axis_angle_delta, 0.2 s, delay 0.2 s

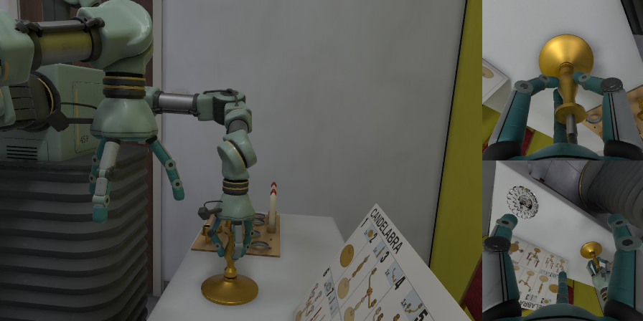R 329 -330 308, 0 0 -100, 0 100 0, 142, tips 0 -82 147, 71 41 147, -71 41 147. L 467 -45 101, 0 0 -100, -98 20 0, 23, tips 0 27 147, 11 -8 144, -10 -14 144. Base. Camera 552 -844 464, -9 98 -17, 99 10 4

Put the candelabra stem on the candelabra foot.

right position: 0.0 0.1 0.0; rotation: -0.87 0.40 -0.30 0.1
left position: 0.0 0.4 0.0; rotation: 0.02 0.01 -1.00 26.3; gripper: 0.9; thumb: 0.1 -2.6 -1.2; index: -0.8 1.2 -0.6; middle: 0.6 2.9 -1.1
base: 0.0 0.0 0.0
